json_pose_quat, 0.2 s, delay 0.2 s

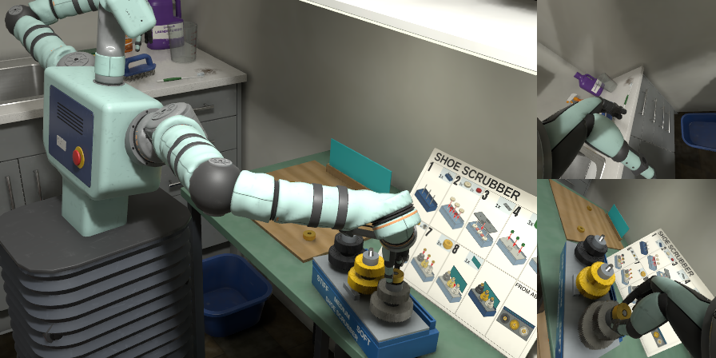R 271 -668 173, 0 0 -100, 93 37 0, 15, tips 13 21 105, 13 60 105, 5 37 63. L 380 450 343, 0 0 -100, -76 -64 0, 81, tips 13 10 103, 18 -89 104, 3 -90 105. Base. Camera -543 -1285 862, 57 69 -45, 78 -63 2
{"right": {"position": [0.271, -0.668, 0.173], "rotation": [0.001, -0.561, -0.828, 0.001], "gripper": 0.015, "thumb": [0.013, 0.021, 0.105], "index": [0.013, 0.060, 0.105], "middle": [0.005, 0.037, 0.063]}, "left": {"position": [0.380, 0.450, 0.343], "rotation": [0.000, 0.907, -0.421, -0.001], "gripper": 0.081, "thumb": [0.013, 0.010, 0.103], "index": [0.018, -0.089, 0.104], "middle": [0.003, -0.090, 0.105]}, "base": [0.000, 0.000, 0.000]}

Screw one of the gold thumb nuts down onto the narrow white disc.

{"right": {"position": [0.272, -0.667, 0.173], "rotation": [-0.001, -0.681, -0.732, 0.001], "gripper": 0.000, "thumb": [0.015, 0.046, 0.095], "index": [0.016, 0.034, 0.096], "middle": [0.005, 0.037, 0.057]}, "left": {"position": [0.380, 0.451, 0.343]}}
